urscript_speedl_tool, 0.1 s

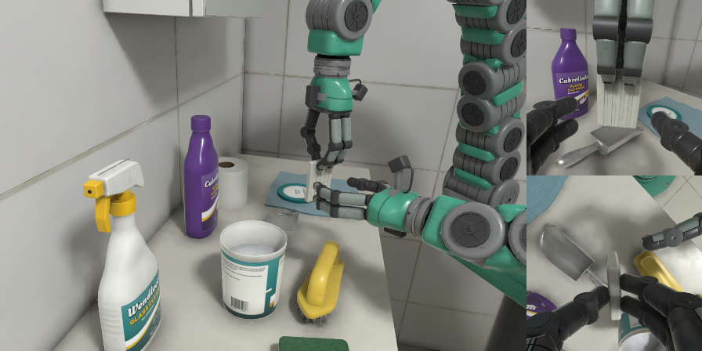R 117 233 652, 0 100 0, 56 0 -83, 6, tips 0 -12 145, 12 11 147, -12 11 146. L 145 271 610, -61 11 79, 79 -1 61, 68, tips 0 43 146, 12 -42 147, -12 -42 147. Camera 442, 2 38 92, 100 -5 0

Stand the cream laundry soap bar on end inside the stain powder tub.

speedl(in_tool([0.000, 0.000, 0.000, 0.00, 0.00, 0.00]), a=5) # right
rq_move(255) # right
set_thumb([0.000, 0.000, 0.000]) # right
set_index([0.000, 0.000, 0.000]) # right
set_middle([0.000, 0.000, 0.000]) # right
speedl(in_tool([-0.035, -0.098, -0.102, 0.17, -0.32, -0.03]), a=5) # left
rq_move(52) # left
set_thumb([0.000, 0.064, 0.001]) # left
set_index([0.000, -0.053, 0.001]) # left
set_middle([0.000, -0.053, 0.001]) # left
